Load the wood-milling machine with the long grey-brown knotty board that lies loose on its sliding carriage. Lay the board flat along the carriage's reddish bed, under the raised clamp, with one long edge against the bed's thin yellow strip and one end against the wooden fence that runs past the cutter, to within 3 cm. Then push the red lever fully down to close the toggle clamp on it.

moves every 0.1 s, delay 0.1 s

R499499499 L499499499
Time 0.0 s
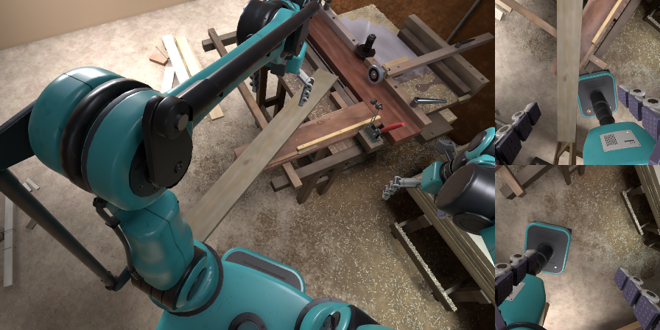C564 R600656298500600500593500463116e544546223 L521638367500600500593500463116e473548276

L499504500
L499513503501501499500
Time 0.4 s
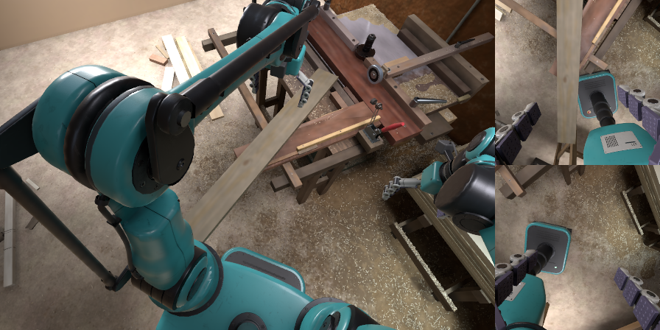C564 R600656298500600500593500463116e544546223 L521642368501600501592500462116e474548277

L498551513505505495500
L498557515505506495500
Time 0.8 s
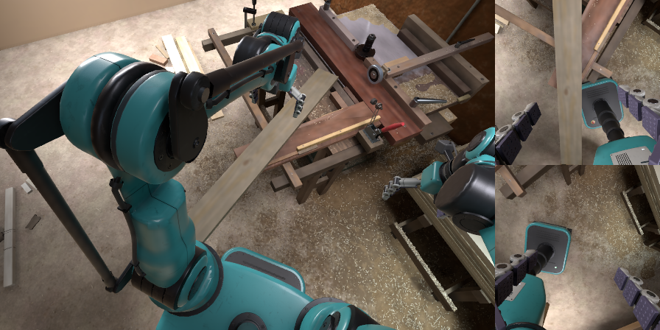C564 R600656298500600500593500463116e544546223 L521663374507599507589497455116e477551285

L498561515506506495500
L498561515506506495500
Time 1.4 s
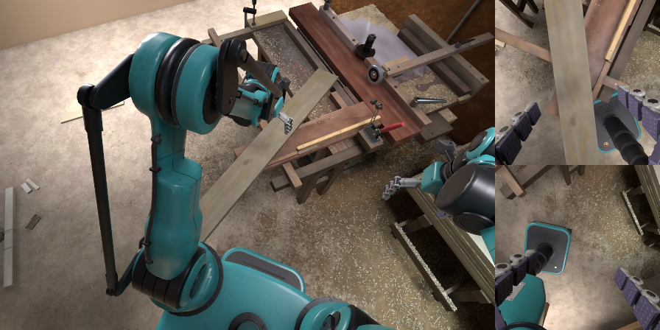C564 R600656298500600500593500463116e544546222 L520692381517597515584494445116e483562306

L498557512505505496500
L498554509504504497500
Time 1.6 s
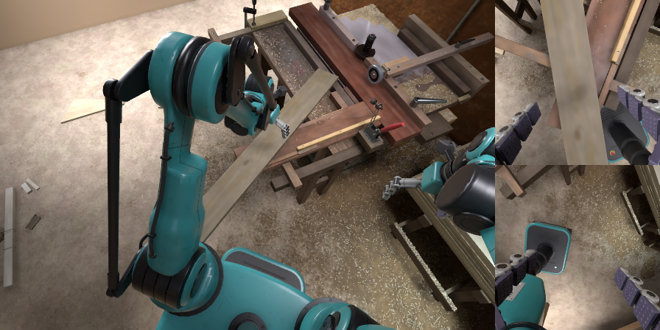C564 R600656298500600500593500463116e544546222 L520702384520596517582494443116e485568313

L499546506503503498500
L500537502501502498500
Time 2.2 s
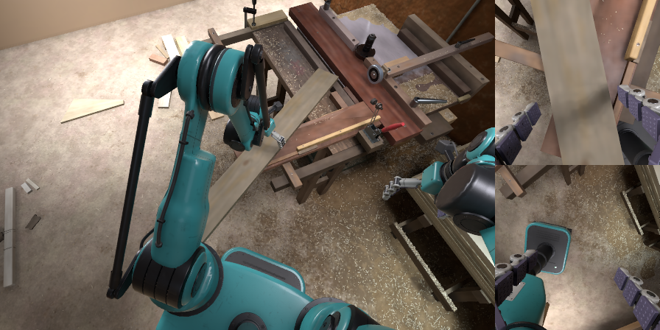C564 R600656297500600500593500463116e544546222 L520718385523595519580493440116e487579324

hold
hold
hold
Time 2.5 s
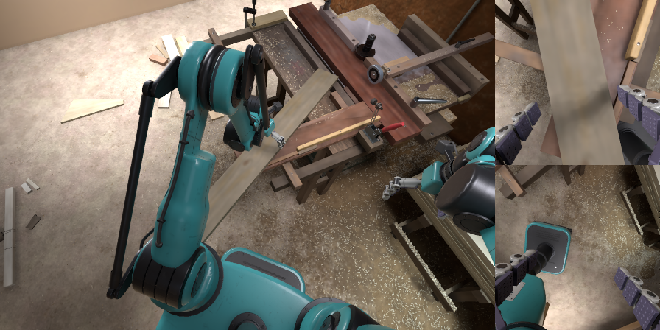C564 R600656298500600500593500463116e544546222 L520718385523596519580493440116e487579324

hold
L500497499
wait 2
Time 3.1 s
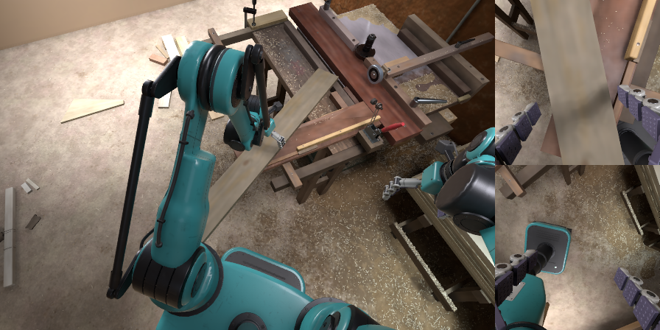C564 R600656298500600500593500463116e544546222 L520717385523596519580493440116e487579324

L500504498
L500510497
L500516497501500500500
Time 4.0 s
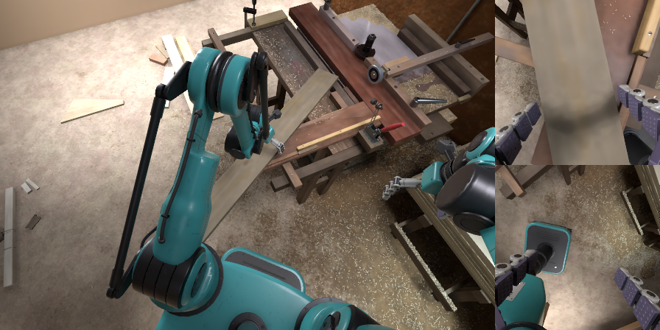C564 R600656298500600500593500463116e544546222 L520727384523595520580493440116e490586328

L500499500500500500479
hold
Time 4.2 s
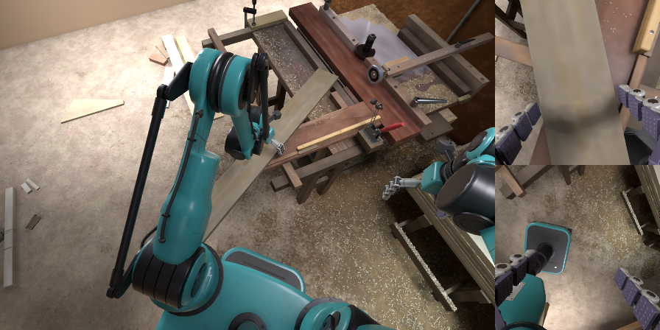C564 R600656298500600500593500463116e544546222 L520727384523595520580493440116e490586328

hold
hold
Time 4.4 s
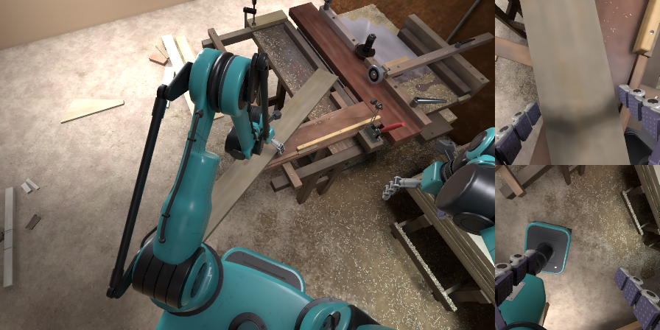C564 R600656298500600500593500463116e544546222 L520727384523595520580493440110e490586329

hold
hold
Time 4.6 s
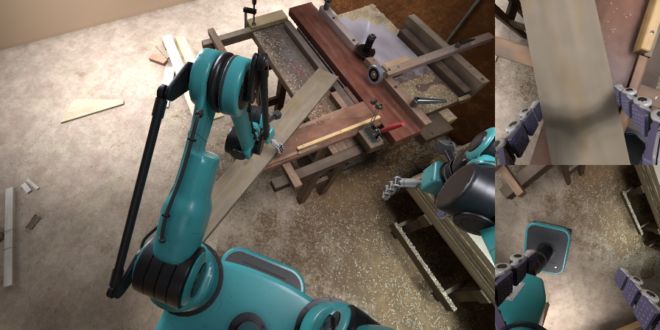C564 R600656298500600500593500463116e544546222 L520727384523595520580493440104e490586329

L499497499
L499490499502500501500
L499482499504500502500
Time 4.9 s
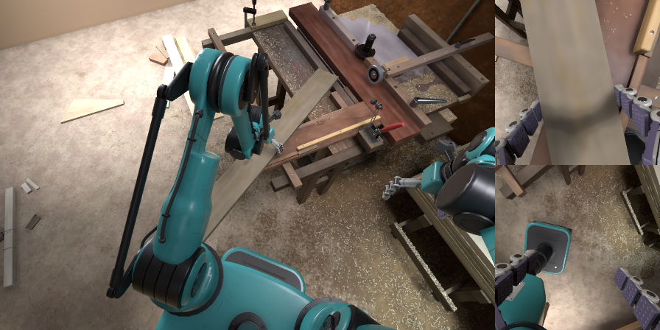C564 R600656297500600500593500463116e544546222 L520726384522595520580494440104e490586328

L500474498506500503500
L500472497506500503500
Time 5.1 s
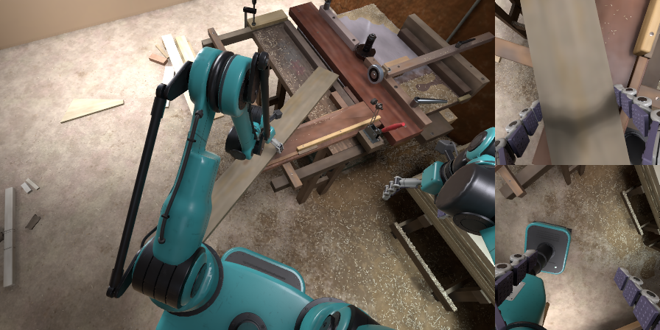C564 R600656297500600500593500463116e544546222 L520724384521595523580497440104e490583325

L500475497
hold
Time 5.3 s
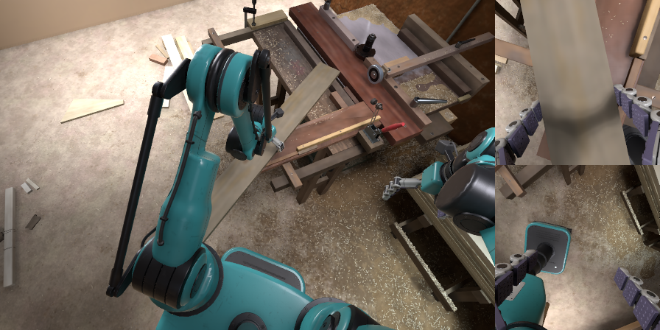C564 R600656297500600500593500463116e544546222 L520720384519595526580500440104e490580324

L499490499501501500500
hold
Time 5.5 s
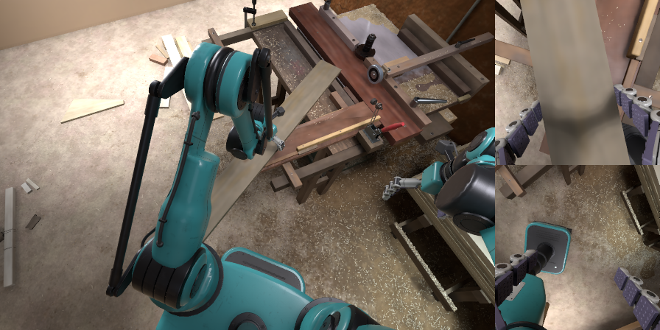C564 R600656297500600500593500463116e544546222 L520719384519595526580500440104e490579323

hold
hold
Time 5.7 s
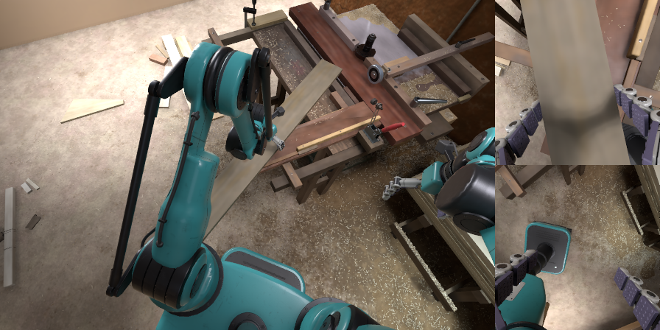C564 R600656297500600500593500463116e544546222 L520719384520594526579500439104e490579322

hold
L500495499500501500500
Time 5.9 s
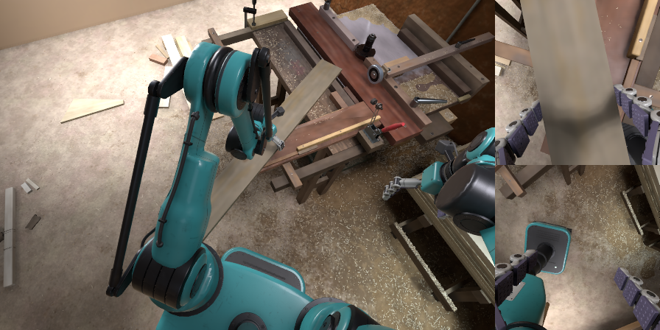C564 R600656297500600500593500463116e544546222 L520719384519595526580500440104e490579323

L500495500501504500500
L500495501500508500500
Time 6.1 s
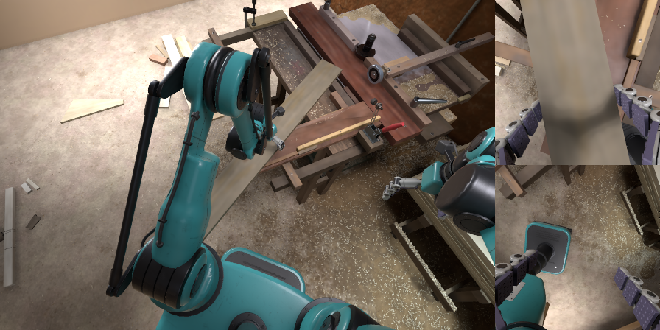C564 R600656297500600500593500463116e544546222 L520719384520595526579500438104e490579323

L500495503500511500500
L500495504500514500500
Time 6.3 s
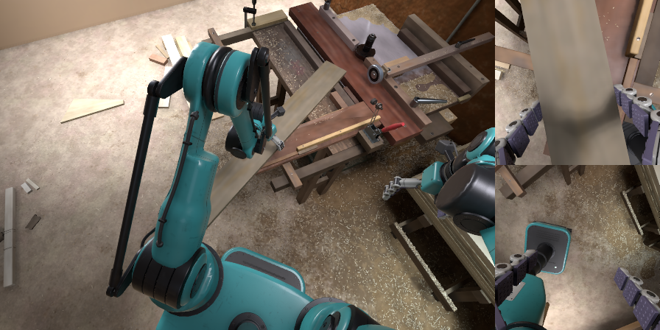C564 R600656297500600500593500463116e544546222 L521719384522595524574500433104e489579323

L501495505500515500500
L501497506501516500500
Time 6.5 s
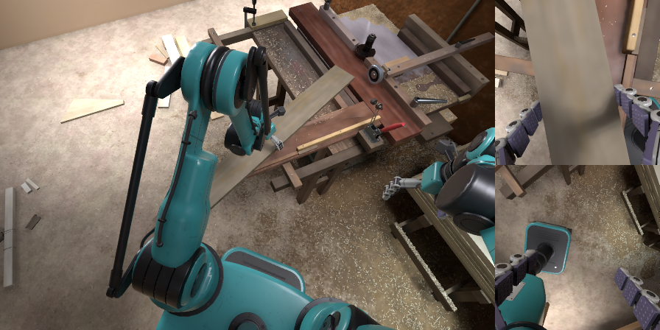C564 R600656297500600500593500463116e544546222 L521719385524595522567500426104e488580324

L501499506500516500500
L501503506500516500500
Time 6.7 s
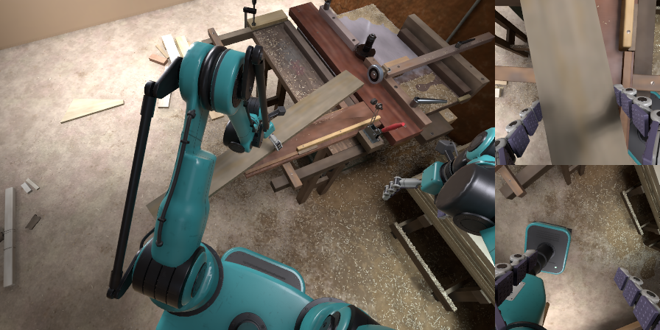C564 R600656297500600500593500463116e544546222 L521719387526595519558500419104e487581325

L501507506500515500500
L501511505500512500500
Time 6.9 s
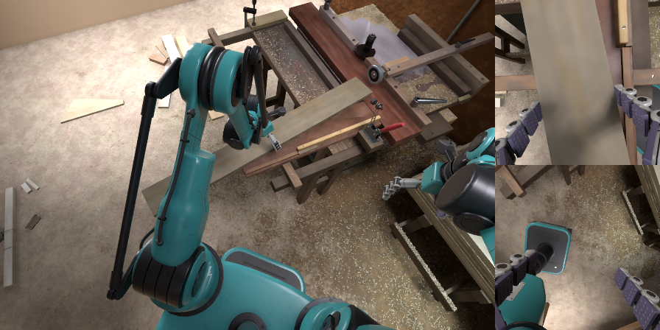C564 R600656297500600500593500463116e544546222 L522721388528595516549500413104e487583327

L501513504500509500500
L503511503500505501500
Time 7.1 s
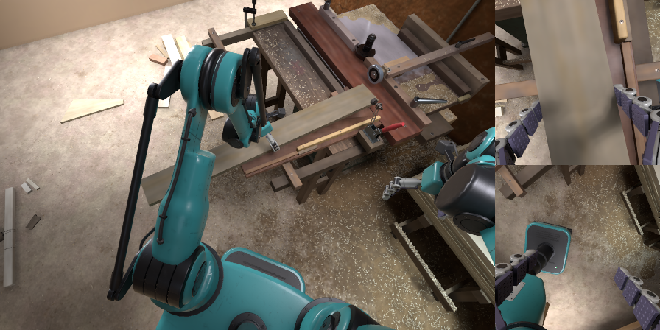C564 R600656297500600500593500463116e544546222 L522724389529595514543500410104e487586329

L506508503500503501500
L513504504500502500500
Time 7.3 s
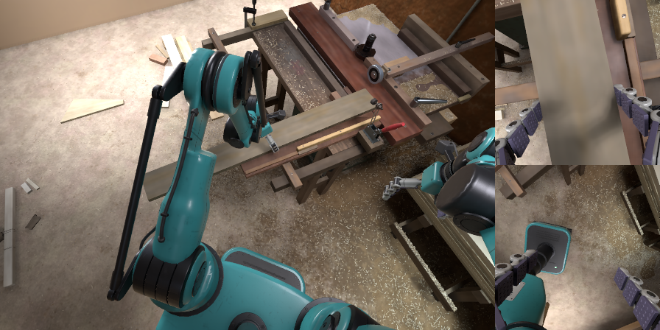C564 R600656297500600500593500463116e544546222 L523726389529595513541500409104e488588330

L519500507
L525497510500504500500
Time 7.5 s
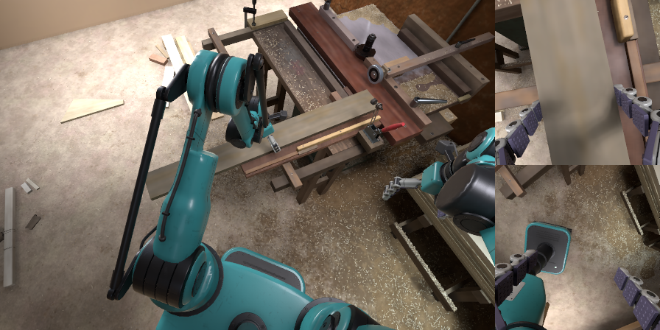C564 R600656297500600500593500463116e544546222 L526727391530595513541500409104e489590331

L530496512500505501500
L533496513500506500500
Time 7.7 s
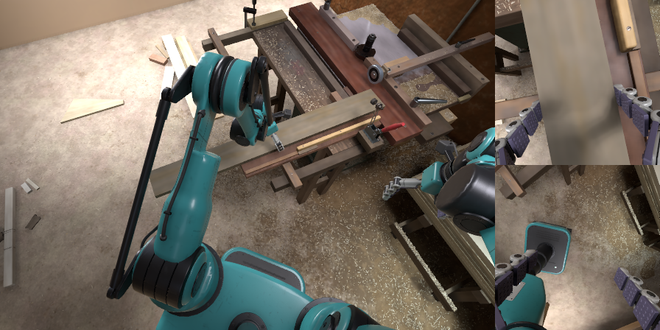C564 R600656297500600500593500463116e544546222 L530727393530595512539500408104e491591331

R500499500500500500493 L533496513500506500500
R503500508501498500500 L531495512
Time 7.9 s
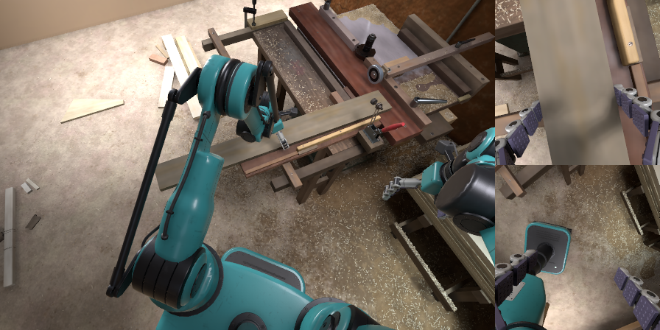C564 R600656297500600500593500463116e544546222 L536728395530595511536500407104e493593331

R506502519503495500479 L527496511501503500500
R512505535505490500500 L521496508
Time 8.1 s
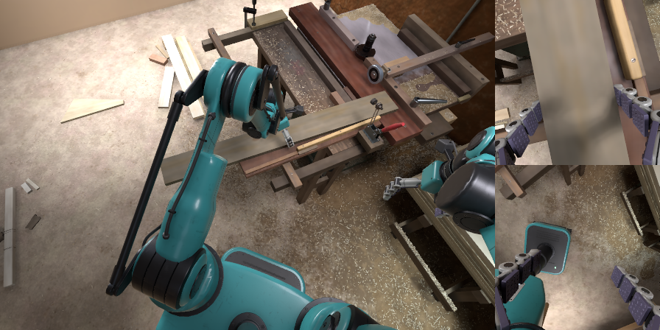C564 R601656300500600501594500465098e546546224 L541728397530595511534500406104e496595331

R516508547506487500482 L515499506501502499512
R520509557507484500500 L508499503
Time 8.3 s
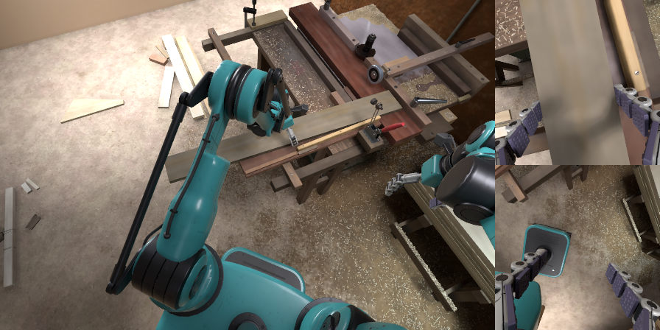C564 R603658307500600504596501472084e550546230 L544728399530595511533500406106e497596331

R521510562508483500480 L503499501500501499500
R521510565509483500500
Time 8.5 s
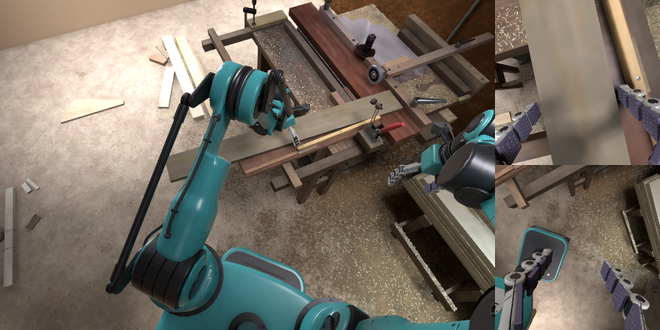C564 R607660317499600508598503481069e555547237 L545728399531595511532500405116e497596331

R522510565509483500481 L498499499
R522510565509482500500 L491498496499502499500
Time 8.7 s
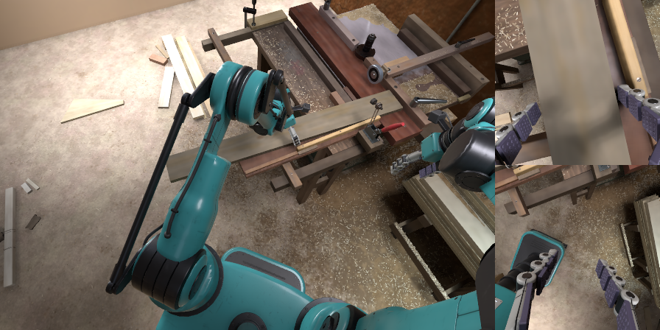C564 R610662328498599512599504491053e560549245 L545728399531595510532500405116e497596331

R522510565509482500482 L484497493497504499500
R521510565510482500500 L480497490496505499500
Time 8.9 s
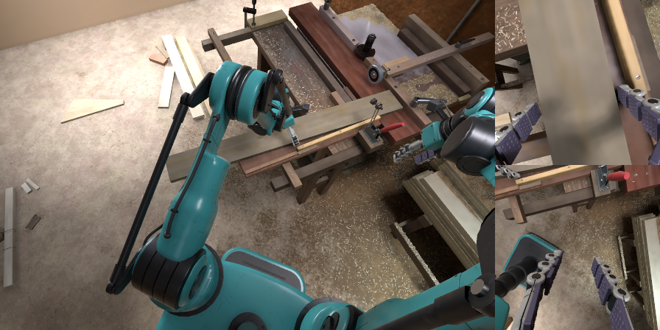C564 R614664339496599516600504501039e565552252 L542728398531595509531499405116e496596332

R521510565510483500481 L482497487496505499500
R522509565510483499500 L491498484497503499500
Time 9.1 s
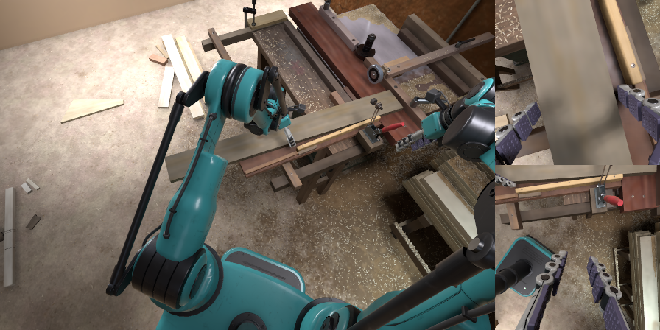C564 R618666350494598521599504511024e570556259 L539727396532595506528497404116e494595332

R522509564509483499484 L501498483
R521509563509483500500 L507498483
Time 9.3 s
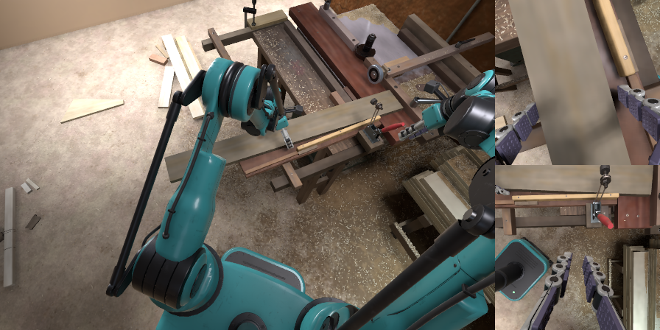C564 R623668363491596525597503524006e574561266 L539727393533594504527495404116e494594331

R520509559508484500492 L509498484
R517507549507487500500 L509498486
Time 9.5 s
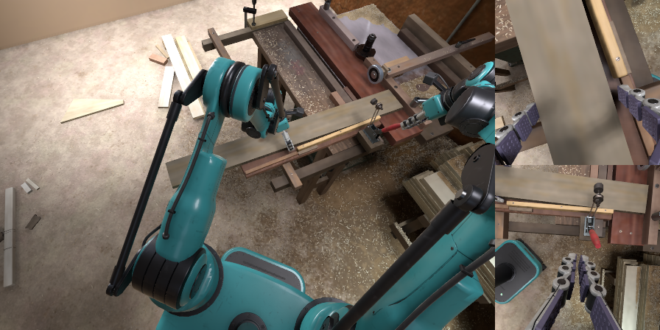C564 R625669371489595528595502531000e578567272 L540727391532594504527495404116e495593330

R513504537506490499500 L508498488
R508501521 L506498491
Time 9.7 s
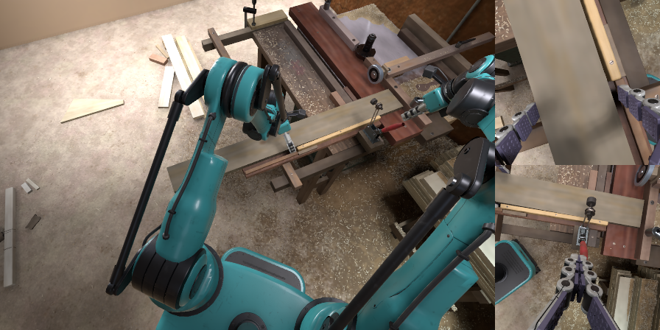C564 R627671378487595530593501537000e581571277 L541727389532595504527495404116e495593330

R503499509503497500500
hold
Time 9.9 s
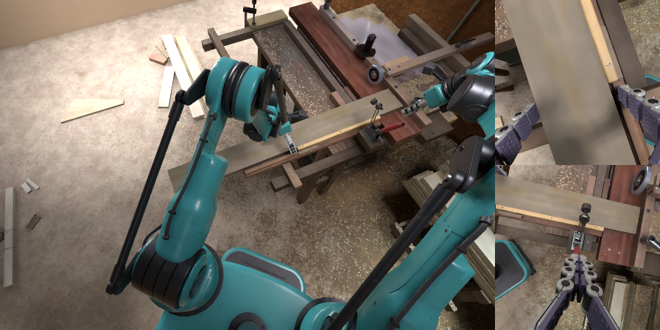C564 R628671380487594531592500539000e582573278 L541727389532595505528495404116e496593329

hold
hold
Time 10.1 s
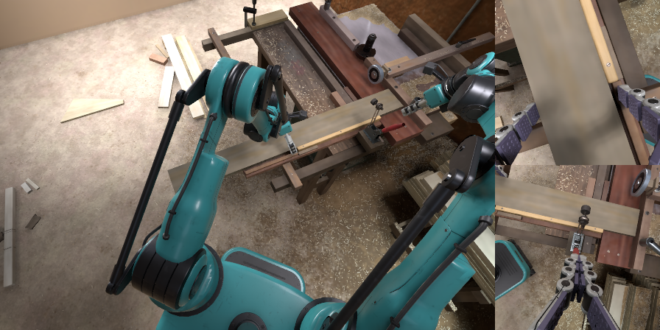C564 R628671380486594531592500539000e582573278 L542727389532595505528495404116e496593329

hold
hold
R500497498
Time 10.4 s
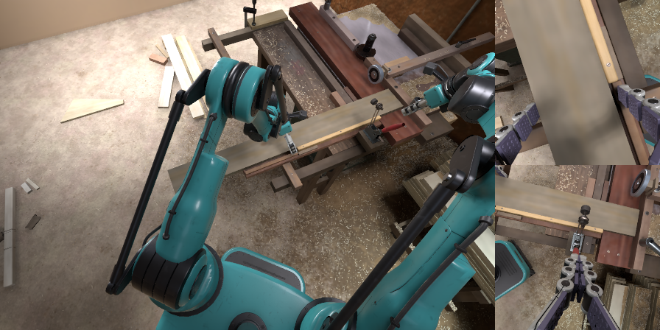C564 R628671380486594532592500539000e582573278 L541727389532595505528495404116e496593329

R501496497
hold
hold
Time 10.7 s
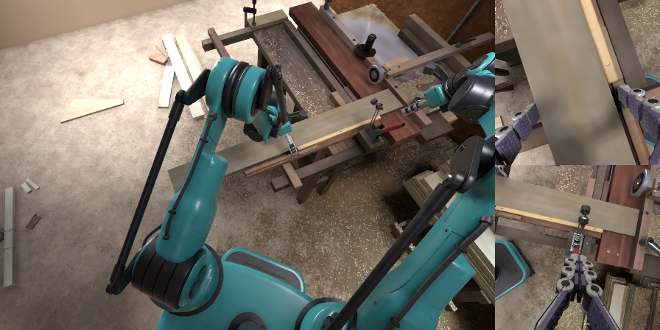C564 R629671380486594532592500539000e582573277 L541727389532595505528495404116e496593329

hold
R500498498
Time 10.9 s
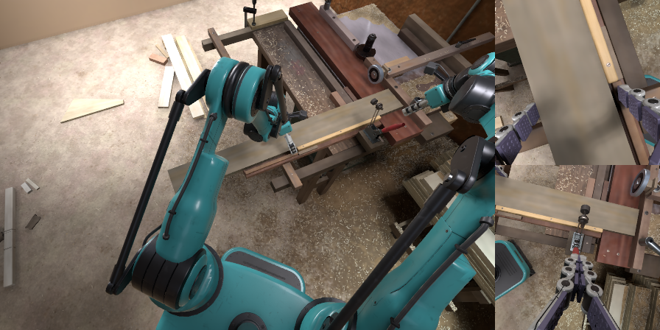C564 R629671380486594532592500539000e582573277 L541727389532595505528495404116e496593329

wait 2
R498507501
R497516504
R496526507
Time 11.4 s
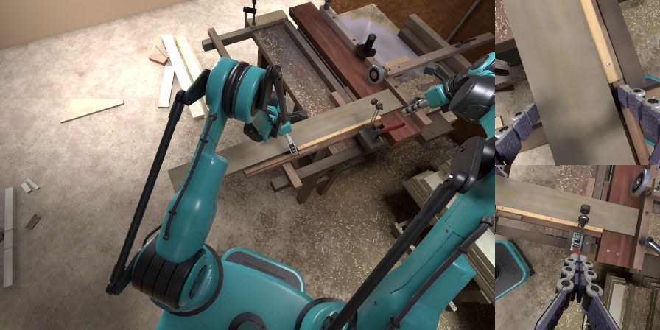C564 R628672380486594532592500539000e583574278 L541727389532595505528495404116e496593329

R496530507
R499531500500500499500
